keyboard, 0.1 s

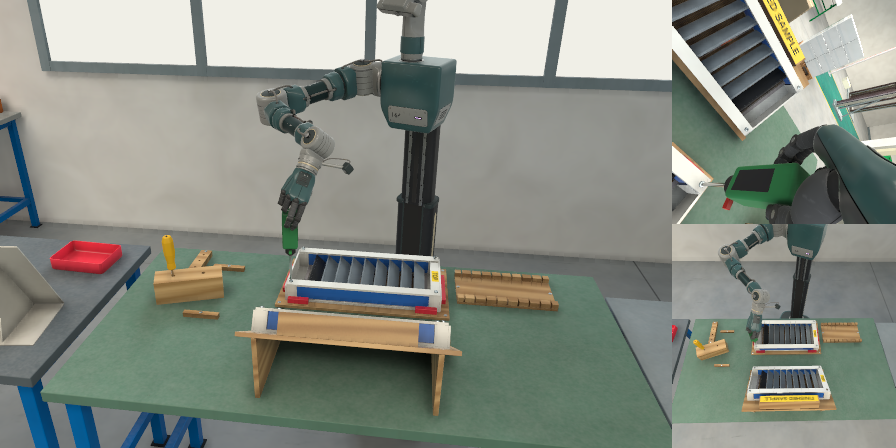R -117 668 1411, -38 92 6, -10 3 -99, 36, tips 12 21 124, 25 70 125, 8 73 124, -10 42 56, -21 38 54. Base. Camera 926, 0 43 90, 100 0 0

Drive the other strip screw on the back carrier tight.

> r1 x15
